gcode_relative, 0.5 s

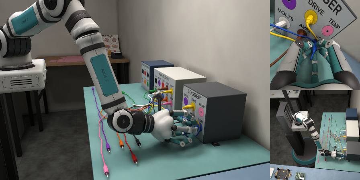R 626 -446 53, 97 -9 -24, -17 -94 -31, 28, tips 0 -20 147, 19 -7 147, 12 17 146, -16 20 146, -19 -7 147. Base. Camera 217 -1003 393, 33 90 -29, 94 -35 -1

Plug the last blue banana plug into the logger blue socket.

G91 G1 X8.7 Y0.8 Z0.6 A-0.2 B0.1 C-0.2 S24.4
M100 (thumb) 0.0 2.3 -0.8
M100 (index) -2.1 0.6 -0.1
M100 (middle) -1.0 -1.4 0.0
M100 (ring) 2.9 -3.2 0.5
M100 (little) 1.9 0.4 0.0
